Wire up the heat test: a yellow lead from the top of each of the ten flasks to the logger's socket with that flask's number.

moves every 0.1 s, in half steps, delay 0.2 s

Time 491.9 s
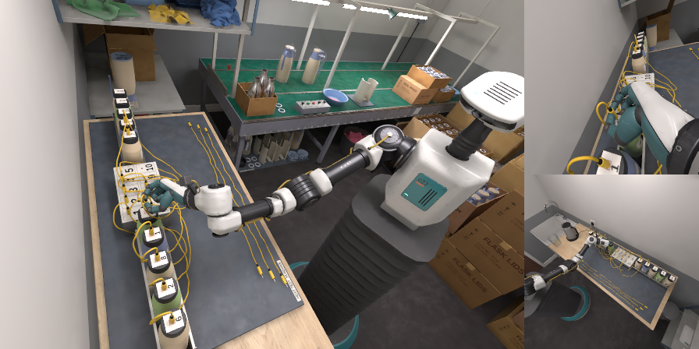C543 R448660368424555465458500591000t518536605i519555608m507545563r490543556l478542551e567653394

hold
hold
R502502501499500502500
R500508500
R500510500499500502500
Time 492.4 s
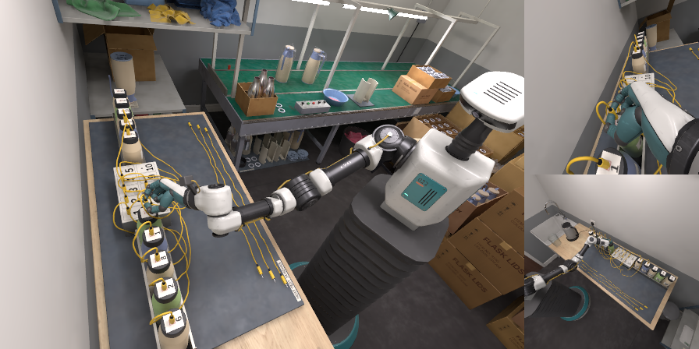C543 R448660368424555465458500591000t518536605i519555608m507545563r490543556l478542551e567653394

R503506499
R504506500499500502500
R504506500
R504504501499500502500
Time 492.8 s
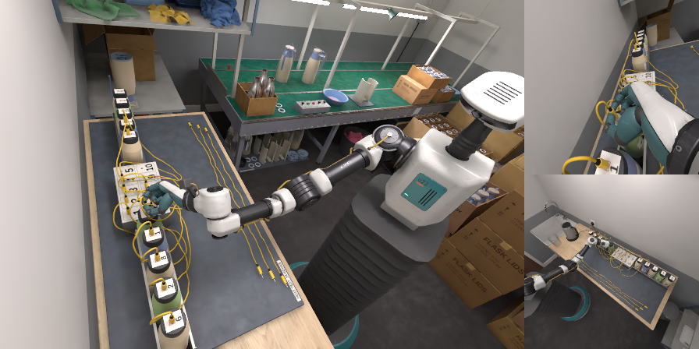C543 R448663368423554465458500591000t518536605i519555608m507545563r490543556l478542551e567653394

hold
hold
hold
R508498496509500505500t503521488i505479483
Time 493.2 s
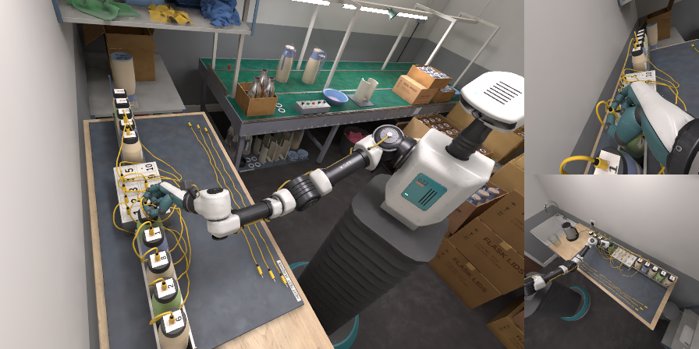C543 R448663368423553464458500591000t518536605i519556608m507545563r490543556l478542551e567654395

R508500495515500510500t503521487i505478482
R508502495515500512500t503522487
R508504496507500509500i505478482
R506504500500500504500
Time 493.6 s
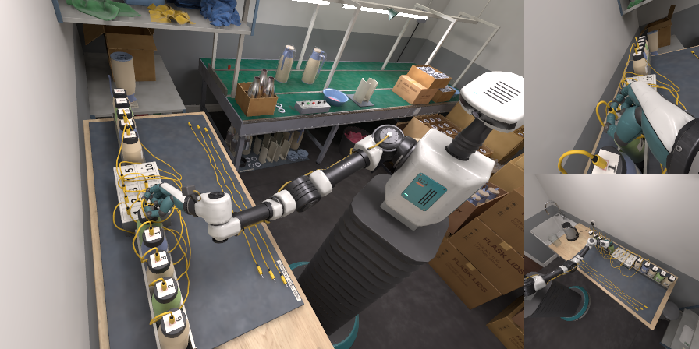C543 R448663368421552467458493591000t518536605i519555608m507545563r490543556l478542551e568655395

R506506502493500502500
R503506503493500497500
R504508501494500493500
R503514499503500493500
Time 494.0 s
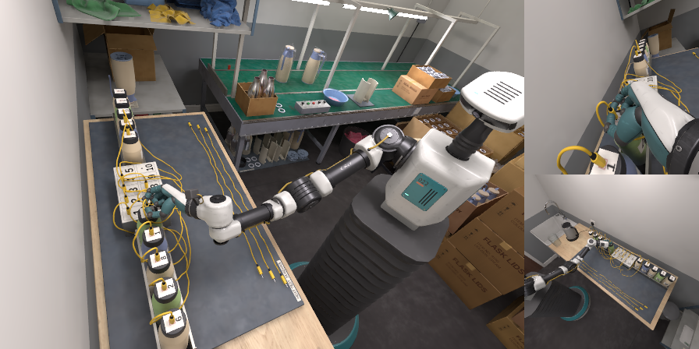C543 R448664368419548468459491591000t518536605i519556608m507545563r490543556l478542551e568656395

R503522497511500493500
R505522498513500500500
R507520498508500507500
R508522501497500507500
